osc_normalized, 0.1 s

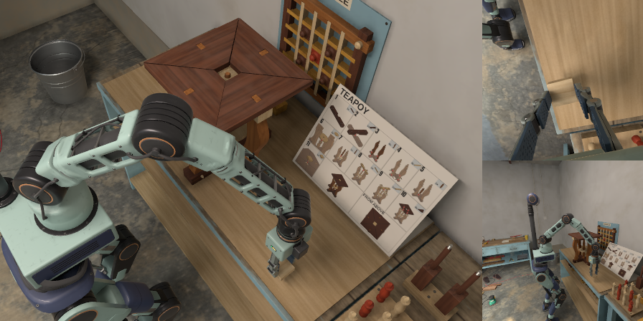R 406 -379 100, -1 1 -100, 100 3 -1, 48. Base. Camera -1 -705 1247, 37 46 -81, 79 -61 1

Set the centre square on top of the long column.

[0.033, 0.068, 0.146, -0.002, 0.015, 0.069, 0.43, 0.000, 0.000, 0.000]
